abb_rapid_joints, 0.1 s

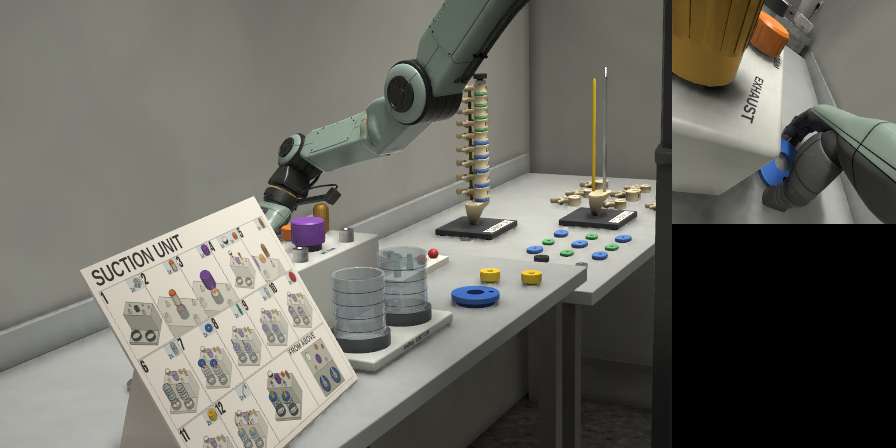R joints 29 35 38 38 -76 -100, 634 -165 20, 0 0 -100, 50 87 0, 80, tips 19 6 149, 31 104 150, 8 104 150, -13 48 79. Torso joints 779. Base. Camera -186 1564 568, 35 -91 -22, -93 -35 -4
MoveAbsJ [28.8,35.4,37.8,38.2,-76.0,-99.7], vmax, fine, tool0;
g_MoveTo 79.6;
Set_thumb [19.2,5.8,148.7];
Set_index [30.7,104.5,150.4];
Set_middle [8.2,104.5,150.0];
Set_ring [-13.3,48.3,79.5];
Set_torso [778.8];
Set_base [0.0,0.0,0.0];

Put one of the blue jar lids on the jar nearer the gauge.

g_MoveTo 61.7;
Set_thumb [21.2,40.8,145.7];
Set_index [29.7,87.5,149.4];
Set_middle [8.2,89.5,148.0];
Set_ring [-13.3,48.0,75.9];
